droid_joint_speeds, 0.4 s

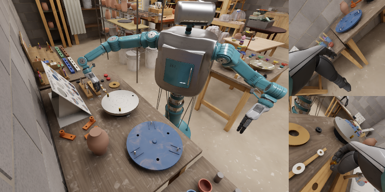R joints 61 74 -72 55 130 -78 -107, 413 -537 42, 1 0 -100, 25 97 0, 16, tips 15 31 125, 24 61 126, 6 63 126. L joints -30 46 51 124 79 -77 -25, 319 460 113, 0 0 -100, -92 39 0, 96, tips 15 12 123, 21 -106 124, 4 -106 125. Torso joints 288. Base. Camera 1059 223 706, -70 -37 -61, -48 87 3

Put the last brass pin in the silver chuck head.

[-0.01, -0.02, 0.00, -0.02, 0.00, 0.00, -0.02, 1.00, 0.000, 0.016, 0.000, 0.000, -0.018, 0.001, 0.000, -0.018, 0.000, 0.00, 0.00, 0.00, 0.00, 0.00, 0.00, 0.00, 0.00, 0.000, 0.000, 0.000, 0.000, 0.000, 0.000, 0.000, 0.000, 0.000, 0.000, 0.000, 0.000, 0.000]
